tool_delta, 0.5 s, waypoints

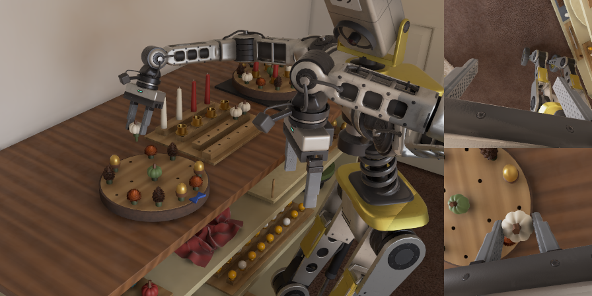R -219 781 1501, -24 91 -35, -82 0 57, 41. L 158 558 885, 0 100 0, -18 0 98, 110. Base. Camera 914, 2 49 87, 100 -3 0

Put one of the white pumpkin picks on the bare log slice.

R519499528500500499461 L500500500 B500500500
